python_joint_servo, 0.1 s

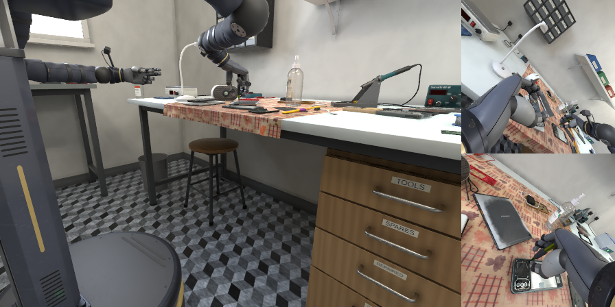R joints 48 29 -72 96 8 -87 92, 583 -144 816, 16 -3 -99, 87 -47 16, 22, tips 15 28 124, 24 66 125, 6 66 125, -10 40 66, -21 39 60. L joints -17 27 7 103 121 -36 -4, 470 231 905, 29 -96 0, -96 -29 0, 35, tips 15 -22 124, 24 -72 125, 6 -72 125, -10 -40 66, -22 -39 59. Torso joints 703. Base. Camera -222 -693 856, 77 56 -29, 59 -81 0
right.servo_j([0.833, 0.504, -1.257, 1.681, 0.133, -1.522, 1.609])
right.gripper.move(0.022)
right.move_thumb(0.015, 0.028, 0.124)
right.move_index(0.024, 0.066, 0.125)
right.move_middle(0.006, 0.066, 0.125)
right.move_ring(-0.010, 0.040, 0.066)
right.move_little(-0.021, 0.039, 0.060)
left.servo_j([-0.291, 0.474, 0.116, 1.801, 2.108, -0.624, -0.062])
left.gripper.move(0.035)
left.move_thumb(0.015, -0.022, 0.124)
left.move_index(0.024, -0.072, 0.125)
left.move_middle(0.006, -0.072, 0.125)
left.move_ring(-0.010, -0.040, 0.066)
left.move_little(-0.022, -0.039, 0.059)
torso.move(0.703)
base.move(0.000, 0.000, 0.000)

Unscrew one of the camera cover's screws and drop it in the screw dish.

right.servo_j([0.815, 0.382, -1.215, 1.559, 0.094, -1.709, 1.748])
right.gripper.move(0.023)
right.move_little(-0.021, 0.039, 0.059)
left.servo_j([-0.288, 0.475, 0.112, 1.800, 2.106, -0.622, -0.061])
left.move_thumb(0.016, -0.022, 0.124)
left.move_index(0.024, -0.071, 0.125)
left.move_little(-0.021, -0.039, 0.059)
